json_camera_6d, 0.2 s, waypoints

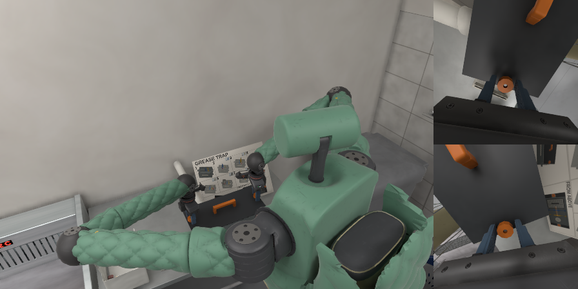R 195 251 1603, 7 83 56, -20 -54 82, 40. L -118 340 1501, 7 82 56, 50 46 -73, 40. Base. Camera 1304, -6 -82 -56
{"right": {"position": [0.195, 0.251, 1.603], "rotation": [-0.977, 0.168, -0.131, -0.203, -0.539, 0.817], "gripper": 0.040}, "left": {"position": [-0.118, 0.340, 1.501], "rotation": [0.861, -0.334, 0.384, 0.504, 0.457, -0.733], "gripper": 0.040}, "base": [0.000, 0.000, 0.000]}

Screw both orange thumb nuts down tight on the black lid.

{"right": {"position": [0.194, 0.251, 1.604], "rotation": [-0.979, 0.163, -0.124, -0.194, -0.540, 0.819], "gripper": 0.000}, "left": {"position": [-0.118, 0.340, 1.500], "rotation": [0.865, -0.330, 0.378, 0.497, 0.459, -0.737], "gripper": 0.000}, "base": [0.000, 0.000, 0.000]}
